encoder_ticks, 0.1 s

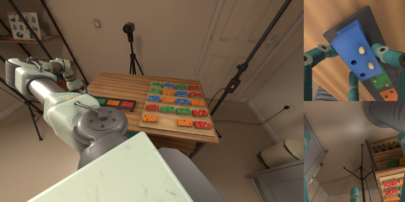R joints 106 56 -70 133 -111 137 122, 312 -247 295, 0 0 -100, 0 100 0, 142, tips 0 -82 147, 71 41 147, -71 41 147. L joints 73 117 -109 53 -84 81 -48, -32 813 68, 1 0 -100, 69 72 0, 57, tips 0 39 147, 30 -19 146, -30 -19 146. Torso joints 339. Base. Head 55 45. Camera 69 69 576, 40 58 -71, 82 -57 0
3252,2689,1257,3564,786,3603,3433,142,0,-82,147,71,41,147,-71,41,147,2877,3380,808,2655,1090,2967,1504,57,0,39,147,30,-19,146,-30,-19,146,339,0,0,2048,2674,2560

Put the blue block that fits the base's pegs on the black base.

3252,2690,1257,3564,786,3603,3433,142,0,-82,147,71,41,147,-71,41,147,2879,3376,804,2642,1091,2967,1496,43,0,32,146,27,-15,145,-27,-15,145,339,0,0,2048,2673,2560
